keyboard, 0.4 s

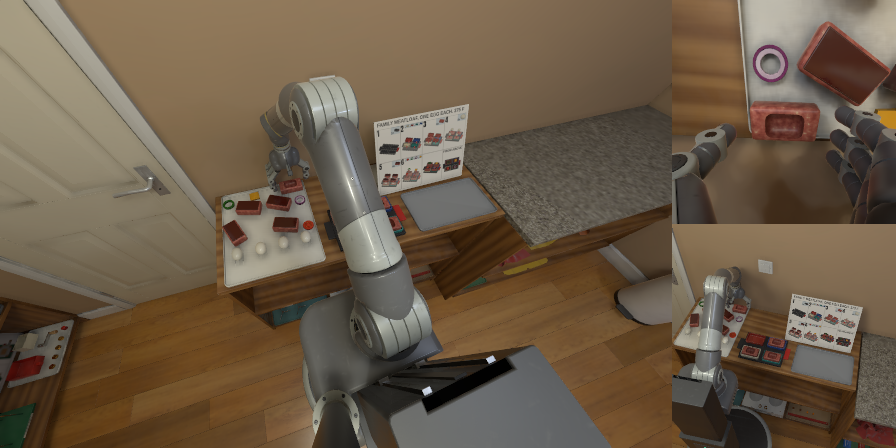R -197 715 696, -3 99 10, -96 0 -28, 112, tips 0 -69 175, 30 67 178, 0 67 178, -30 66 178. Base. Camera 788, 0 84 55, 100 0 0

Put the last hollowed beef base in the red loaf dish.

> a1 f17 w2 x7 thumb 0 6 1 index 0 -3 0 middle 0 -3 0 ring 0 -3 0
